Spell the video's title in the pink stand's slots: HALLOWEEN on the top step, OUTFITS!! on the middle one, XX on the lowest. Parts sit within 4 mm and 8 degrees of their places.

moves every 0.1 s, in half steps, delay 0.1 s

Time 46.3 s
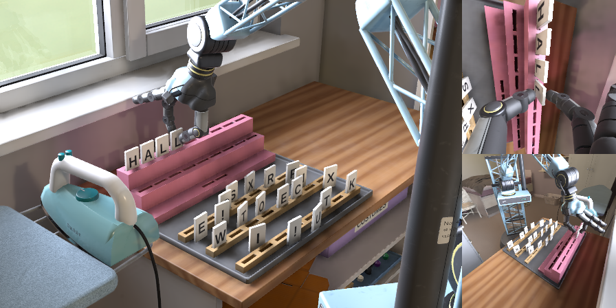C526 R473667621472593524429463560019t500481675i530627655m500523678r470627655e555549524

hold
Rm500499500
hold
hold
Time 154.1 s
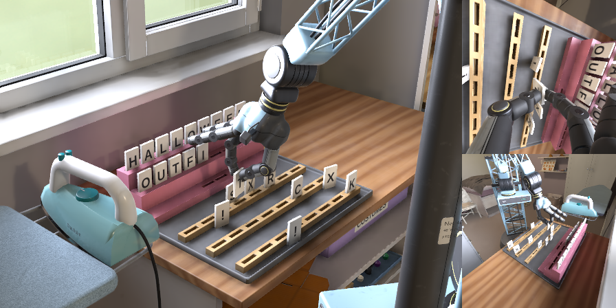C526 R510673587469593518421464549001t500493674i530627655m500517680r470627655e586530511

R480482612504516514500
R478488613504516514500
R474496608503512512500
R474500604504510509500
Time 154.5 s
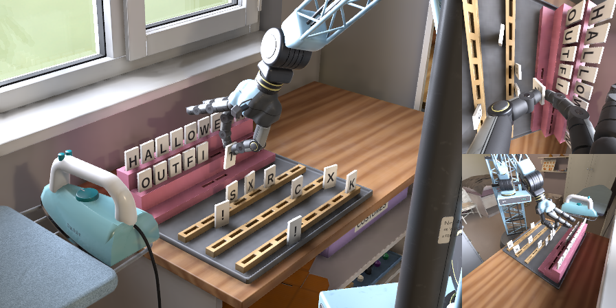C526 R505669610463590523430457556001t500493674i530627655m500517680r470627655e587537522

R472508590
R473514570503502503500
R481518543
R488516522
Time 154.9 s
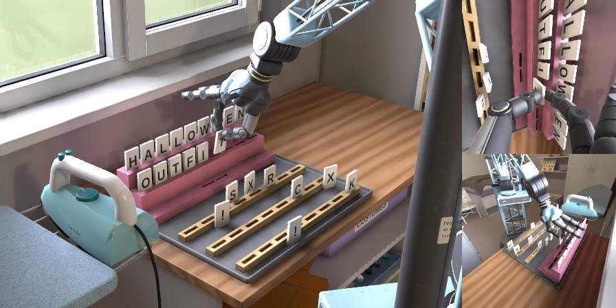C526 R500670629460588525434454559001t500493674i530627655m500517680r470627655e584547532

R492508508
hold
hold
hold
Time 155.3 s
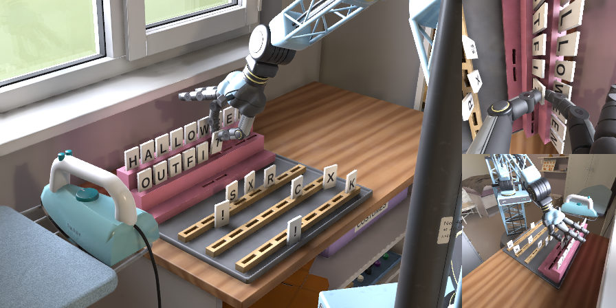C526 R498672632460588526434453559001t500493674i530627655m500517680r470627655e583550535

hold
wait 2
R502500499502500504500
R503502501504502509500
R504504500506502508500
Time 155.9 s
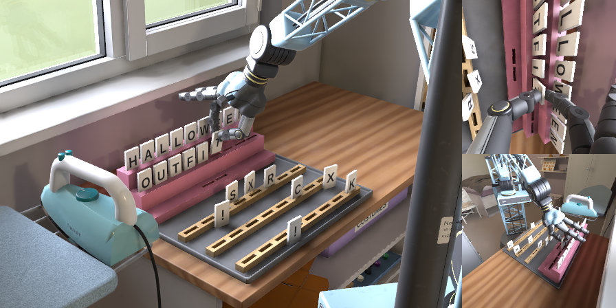C526 R498672632459587526435452558001t500493674i530627655m500517680r470627655e583550535

R504506500
R499506498501500502500
R501508502
R502510504
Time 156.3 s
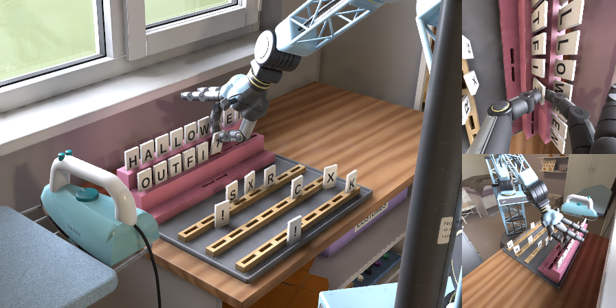C526 R498673632456585529437448558001t500493674i530627655m500517680r470627655e586550536

R502508504
R499508503498500496500
R496508502498500490500
R489508500498500486500
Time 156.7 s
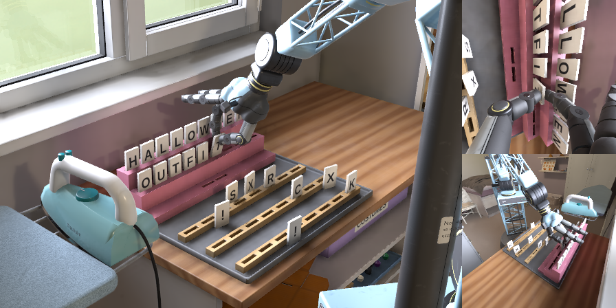C526 R499675633457586528437449558001t500493674i530627655m500517680r470627655e586551537

R490508498501502487500
R493506499502502488500
hold
R498502501500500496500
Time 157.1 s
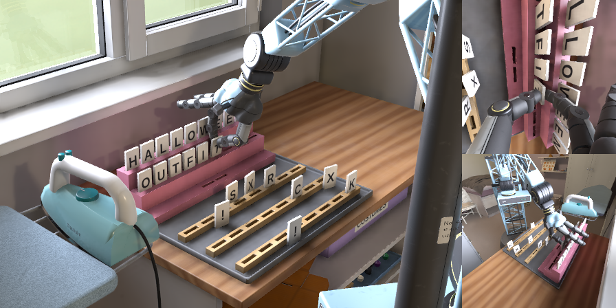C526 R497677633464589528433455559001t500493674i530627655m500517680r470627655e577551535

R502500499
hold
hold
hold
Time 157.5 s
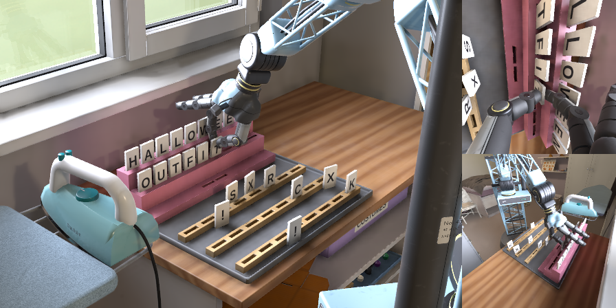C526 R497677633466590528432456559001t500493674i530627655m500517680r470627655e575551534

Rt500488501m500499500
Rt500489501
Rt500489500
Rt500491501
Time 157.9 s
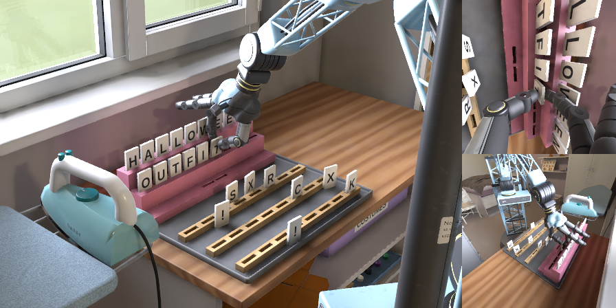C526 R497677633466590528432456559010t500485674i530627655m500518681r470627655e575551534

Rt500496501m500498499
Rt500500501
R500500500m500496498
hold
Rm500495498
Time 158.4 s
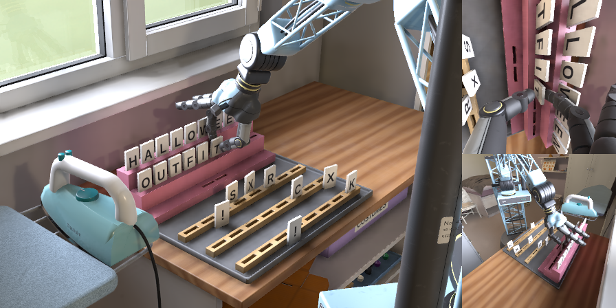C526 R497677633466590528432456559014t500480675i530627655m500518680r470627655e575551534

Rm500495499
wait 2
R502484499m500496500
R502472495
R508466468
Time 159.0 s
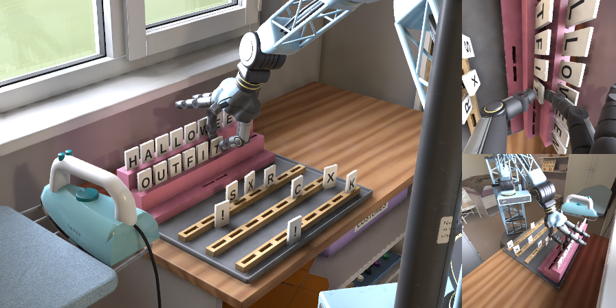C526 R497676633466590528432456559013t500481675i530627655m500517681r470627655e575551534

R517476437499498498500
R521492411498494494500m500502499
R524510401495492493500t500499500m500505499
R522526402495492493500
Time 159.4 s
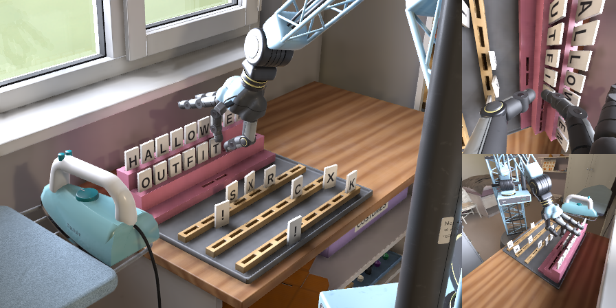C526 R500672619467591527430458557011t500481675i530627655m500515680r470627655e577543526

R522530408495494493500t500498501m500504499
R517532421496496495500m500503499
R514532440497498497500
R511528463
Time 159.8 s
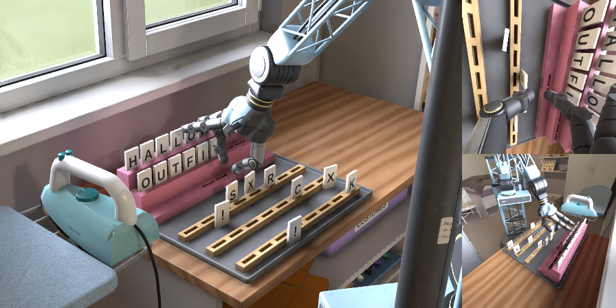C526 R504678601469592524426461556017t500479676i530627655m500520678r470627655e579537519

R505520481
R501510493
R499504498
hold
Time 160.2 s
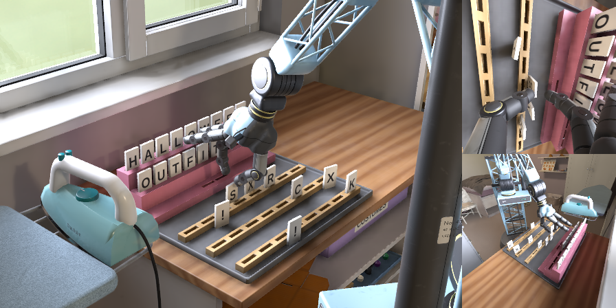C526 R505682597470592523426462556018t500479676i530627655m500520678r470627655e578536519

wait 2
R500510500
R500522500
R500530500
R502530499
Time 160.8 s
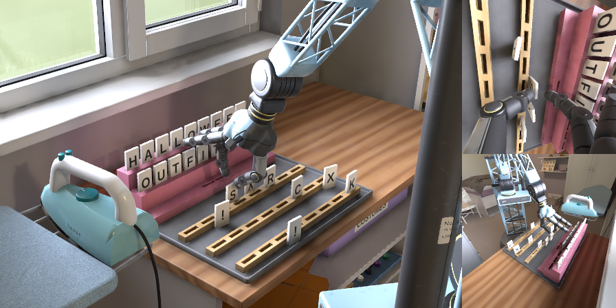C526 R505684597470593523426462556018t500479676i530627655m500520678r470627655e578538520

R502524499
R503518501
hold
R500502500
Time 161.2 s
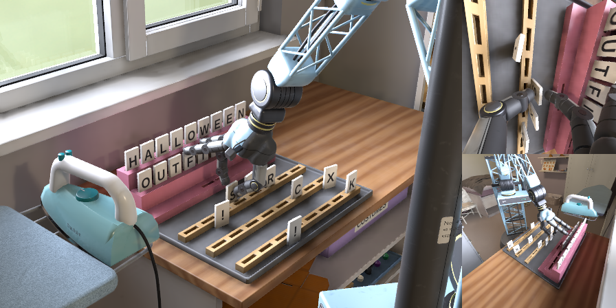C526 R505689598470593523426462556018t500479676i530627655m500520678r470627655e577540523

hold
hold
Rt500512497m500494500
Rm500492499
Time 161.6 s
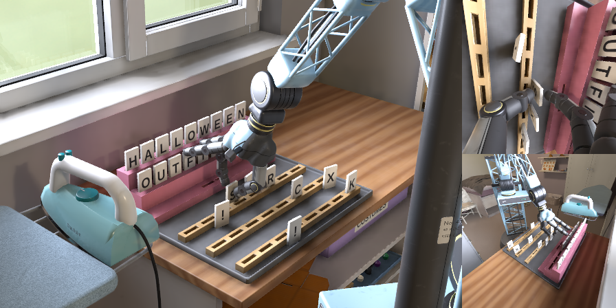C526 R505690598470593523426462556018t500480676i530627655m500520678r470627655e576540523

Rt500510498m500492499
Rt500506499m500491498
Rt500507499m500491498
Rt500510497
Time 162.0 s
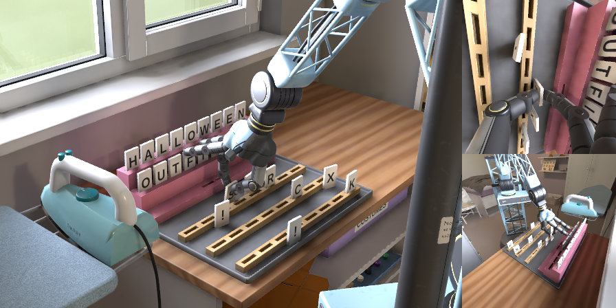C526 R505690598470593523426462556003t500488675i530627655m500514678r470627655e576540523

Rt500512496
Rt500512495m500491497
Rt500512495
hold
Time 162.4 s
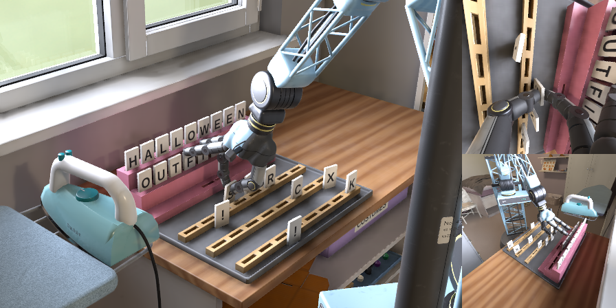C526 R505690598470593523426462556002t500491675i530627655m500516679r470627655e576540523

hold
R502484499500498500500
R502466504
R504446520498500501500
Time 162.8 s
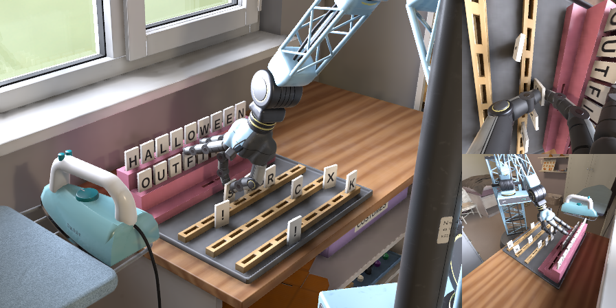C526 R506688598470593523426462555002t500492675i530627655m500517680r470627655e577540522

R504440542499502503500
R510442570500504506500
R514452590500504511500
R510462602501504513500
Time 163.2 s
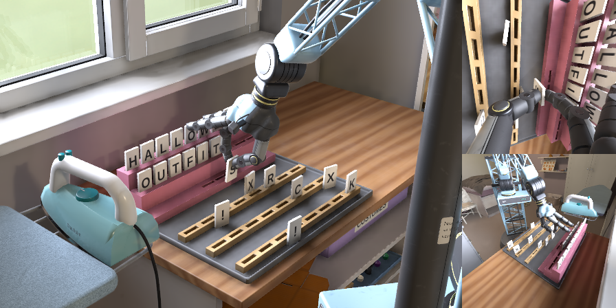C526 R507676608468592523428460556002t500492675i530627655m500517680r470627655e582538521

R510470606501506513500
R504478602501506513500
R500486598502504510500
R496498584
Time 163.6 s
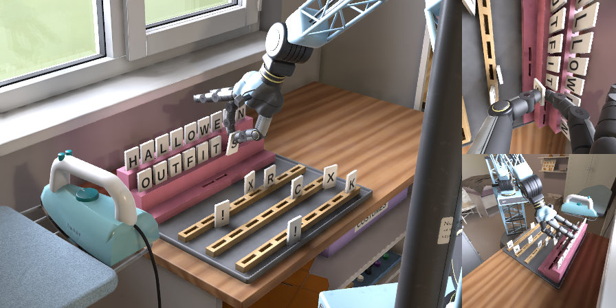C526 R508670629461589524433455559002t500492675i530627655m500517680r470627655e589545531

R489506563
R488514540
R491514521
R494508507
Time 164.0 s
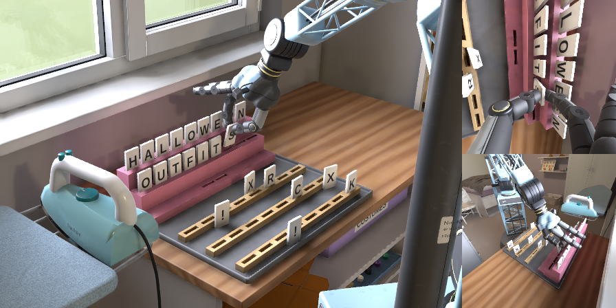C526 R506672641460588525434454559002t500492675i530627655m500517680r470627655e588553539

R498502501
hold
R502500499501500502500
hold
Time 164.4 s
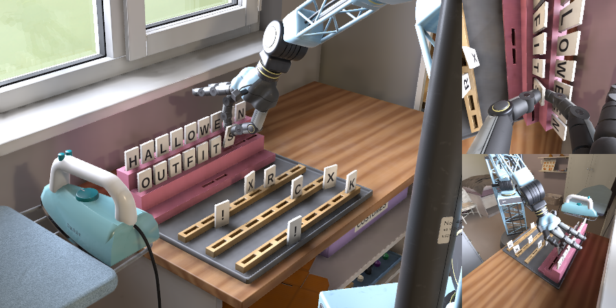C526 R506673641460588525434453559002t500492675i530627655m500517680r470627655e587554539

hold
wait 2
R499502498
R499506498501502502500
R500510500
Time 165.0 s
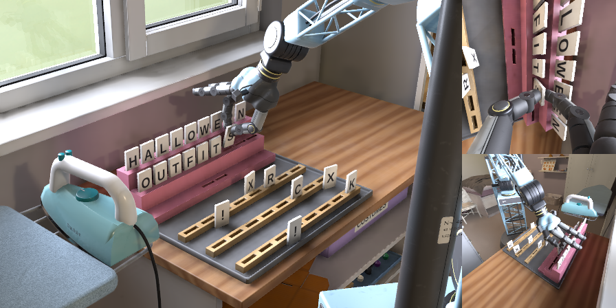C526 R506673641459588525434453559002t500492675i530627655m500517680r470627655e588554540

R503510501500500500500
R502508504
R502508504499500498500
R497510503499500492500
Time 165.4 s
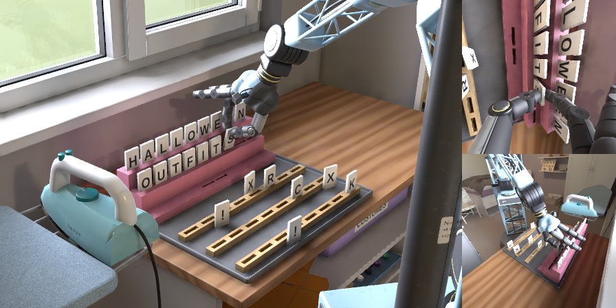C526 R506675641459588526435452559002t500492675i530627655m500517680r470627655e588555540

R492510501497500488500
R488508498499502487500
R493506499501502487500
R495504498502502490500
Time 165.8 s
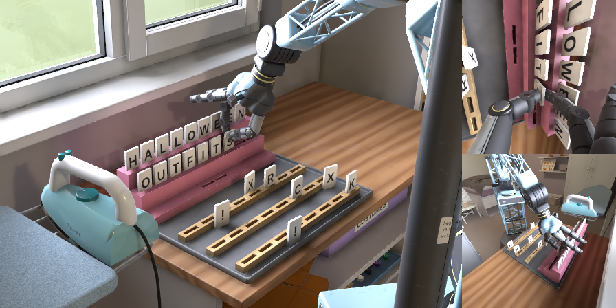C526 R505677642465590525432457560002t500493675i530627655m500517680r470627655e582556540

R495502498502500495500
R500500500501500497500
hold
hold
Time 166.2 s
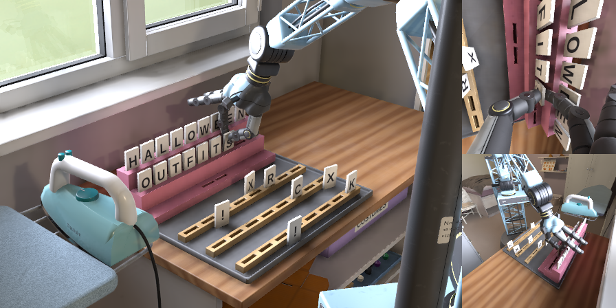C526 R504677642469592526431460560001t500493675i530627655m500517680r470627655e577556539

Rt500491499m500504500
Rt500493498m500506500
R500500500t500493498m500507500
Rt500492500m500503499
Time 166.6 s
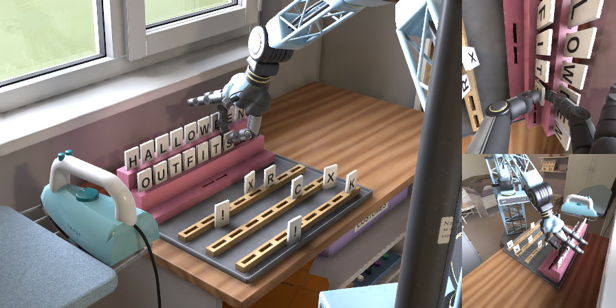C526 R504677642469592526430460560008t500488674i530627655m500520680r470627655e577556539

Rt500495502m500500499
Rt500498502m500497500
hold
Rt500499501m500499500
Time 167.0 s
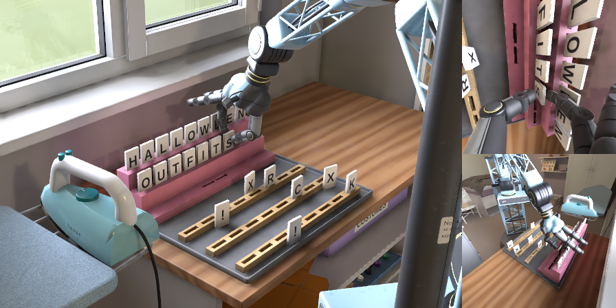C526 R504677642469592526430460560016t500482674i530627655m500521679r470627655e577556539

Rt500498501
hold
hold
R500486500t500498500
R500472496m500500499
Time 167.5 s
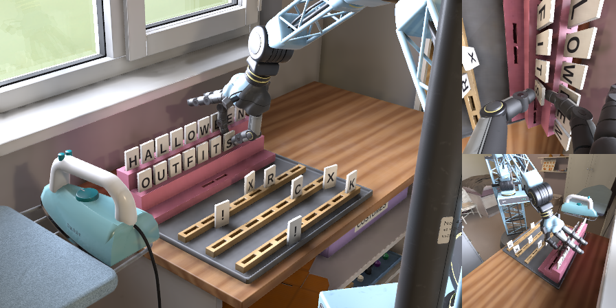C526 R504677642469592526430460560016t500481675i530627655m500520679r470627655e577556539

R498464470
R497468441
R493478412499504498500
R493488399496506495500
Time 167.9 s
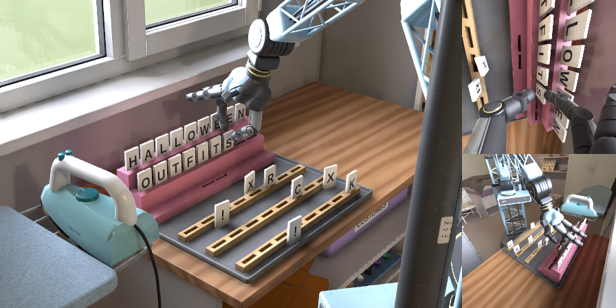C526 R504671634469592526431460560017t500479675i530627655m500520678r470627655e578550534

R490498394493508494500
R492504393492510492500
R492506393492510492500
R489508392492510492500
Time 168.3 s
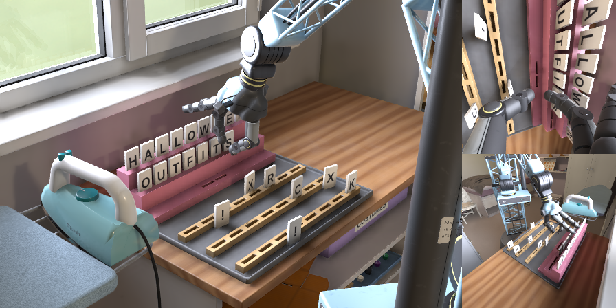C526 R502671612475594525433465566018t500479675i530627655m500520678r470627655e574539520

R493512395492510492500
R491516395492510492500
R491522400493508494500
R493528410496504495500
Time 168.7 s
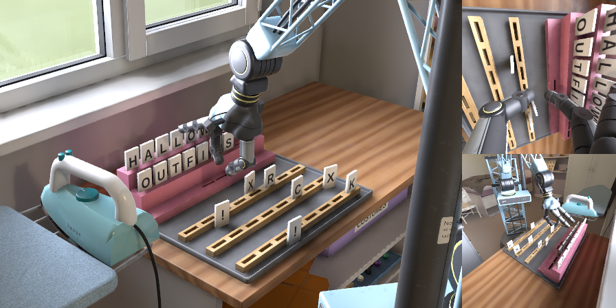C526 R500674590480596522437470572018t500479675i530627655m500520678r470627655e568532508

R495530426
R497532445
R498528468
R498522486
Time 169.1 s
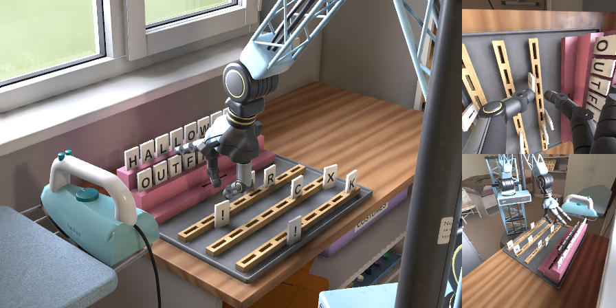C526 R499680576482596521437472573018t500479675i530627655m500520678r470627655e564530501

R500512496
hold
hold
hold
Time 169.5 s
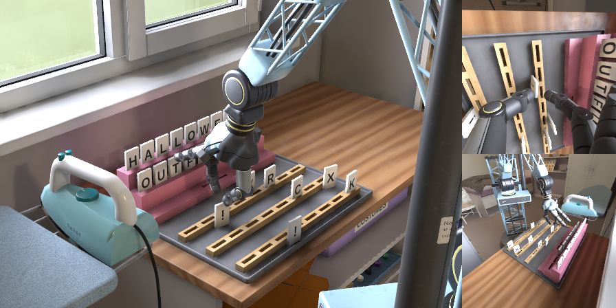C526 R499682575482596521437472573018t500479675i530627655m500520678r470627655e563530502

hold
R500510500
R502520499
R502530499
R502530499
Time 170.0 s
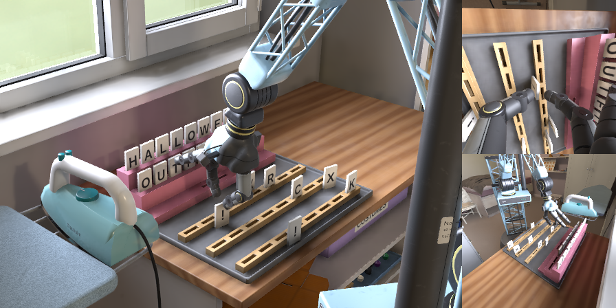C526 R499685575482596521437472573018t500479675i530627655m500520678r470627655e562531503

R502524499
R500516500
hold
R500502500
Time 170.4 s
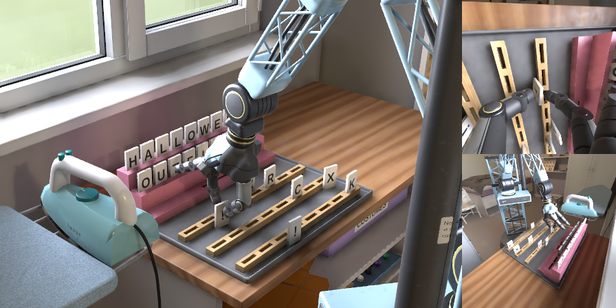C526 R500690575482596521437472573018t500479675i530627655m500520678r470627655e560533506

hold
hold
Rt500512498m500493500
hold
Rm500493499
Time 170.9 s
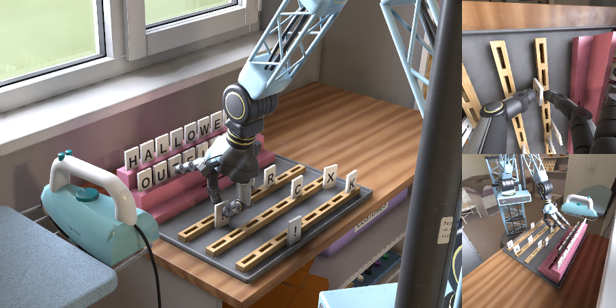C526 R500690575482596521437472573010t500484675i530627655m500517678r470627655e560533506

Rt500505499m500492498
Rt500507499m500491498
Rt500510498
Rt500512497
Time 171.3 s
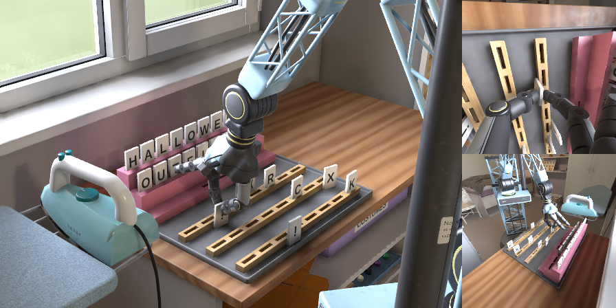C526 R500690575482596521437472573002t500489675i530627655m500515679r470627655e560533506

Rt500512496
Rm500491497
Rt500510495
hold
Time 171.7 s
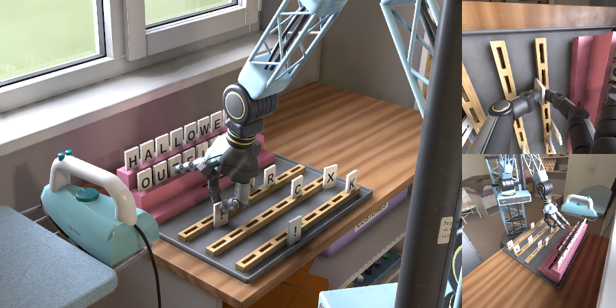C526 R500690575482596521437472573002t500492675i530627655m500517680r470627655e560533506

hold
R500484500
R502466504499502503500
R507444517
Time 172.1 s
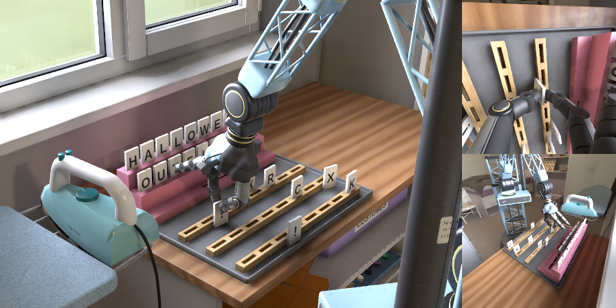C526 R499688575482596521437472573002t500493675i530627655m500517680r470627655e560533505

R515436537500500500500
R524440562501498502500
R531454585502494506500
R538470601504494509500
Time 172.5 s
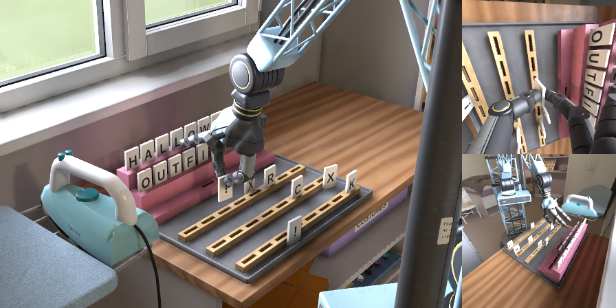C526 R503676584480596521437471572002t500493675i530627655m500517680r470627655e567530504

R537476604505492511500
R534482603505490513500
R533484605508490514500
R531490606508492514500
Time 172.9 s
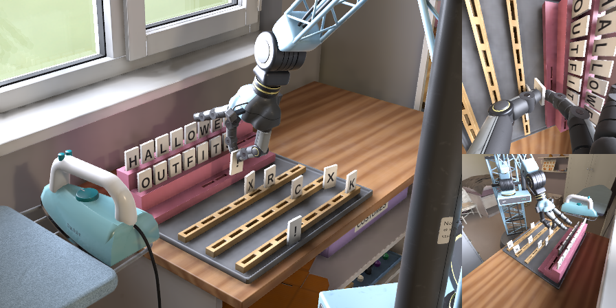C526 R510671605472593523435464567002t500493675i530627655m500517680r470627655e579533514

R529492605508492514500
R525494607505492513500
R521498608505492511500
R513502605506494508500
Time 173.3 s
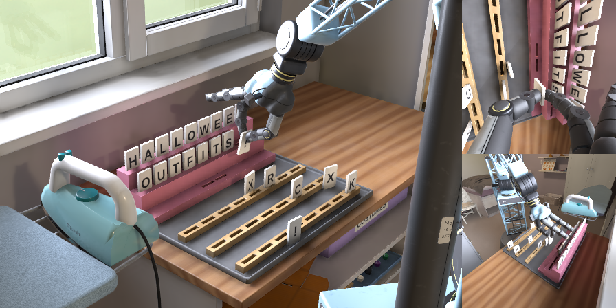C526 R515669627463589525435456561002t500493675i530627655m500517680r470627655e591542527

R506508597505496507500
R495512580
R489516563
R486514538
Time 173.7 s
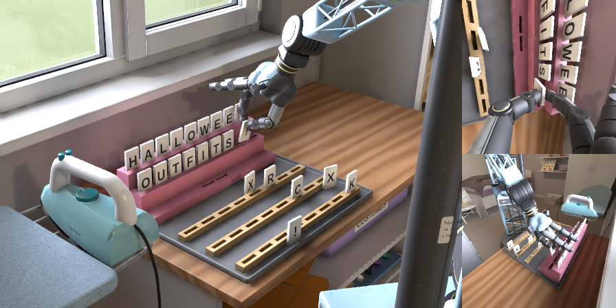C526 R516671646459588525434453559002t500493675i530627655m500517680r470627655e595554540

R487510521
R492506508
hold
hold
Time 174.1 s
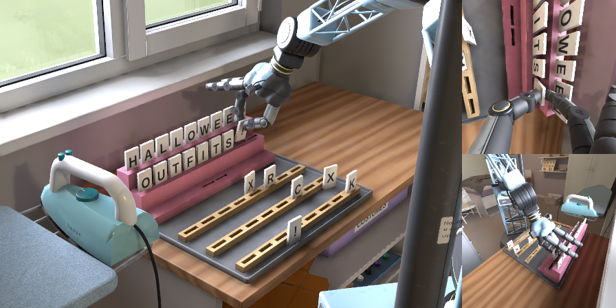C526 R514673650459588525435452559002t500493675i530627655m500517680r470627655e593559544

hold
hold
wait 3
R498502501499500498500
R498506501
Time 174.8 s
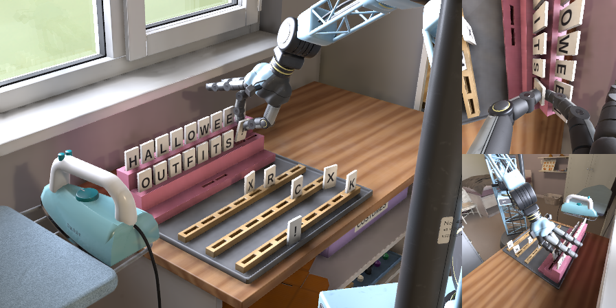C526 R514673650459588526435452559002t500493675i530627655m500517680r470627655e593559544

R498510501
R503510501
R502508504499500498500
R499508503498500496500
